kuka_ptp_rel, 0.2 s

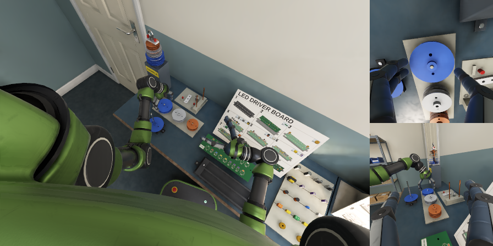R joints 4 -16 110 91 -102 4, 418 -12 221, 53 85 0, 85 -53 0, 126, tips 0 -75 146, 12 74 147, -12 74 147. L joints 18 11 91 30 -76 130, 570 328 54, 0 1 -100, 85 -52 0, 92, tips 0 55 145, 12 -54 146, -12 -54 147. Torso joints 662. Camera 93 22 848, 43 15 -89, 33 -94 0

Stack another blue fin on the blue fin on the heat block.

L: PTP_REL {A1 0.00, A2 -0.06, A3 -1.03, A4 0.15, A5 0.95, A6 -0.57}
L: GRIP(92.6)
